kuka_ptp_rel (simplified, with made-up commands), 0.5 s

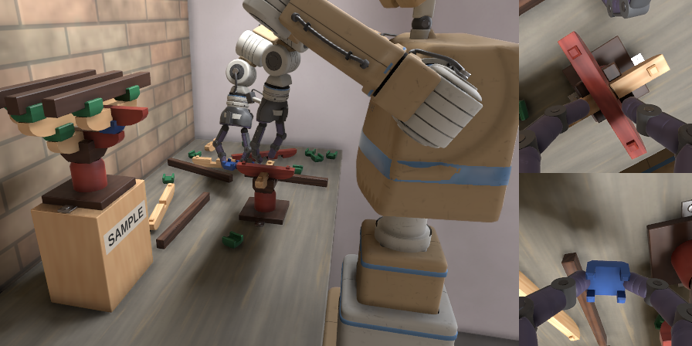R joints 118 13 -123 91 -46 22 10, 451 -91 107, 7 25 -96, -96 28 0, 26, tips 0 -21 145, 0 22 146. L joints 124 -10 -102 97 -66 19 -99, 341 -26 158, 15 -9 -98, -49 -87 0, 27, tips 0 22 145, 0 -21 146. Torso joints 428. Base. Camera 157 892 487, 20 -91 -37, -98 -22 1

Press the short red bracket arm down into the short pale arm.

R: GRIP(11.8)
L: PTP_REL {A1 0.55, A2 4.56, A3 0.16, A4 6.71, A5 4.24, A6 -4.69, A7 -10.35}
L: GRIP(27.3)
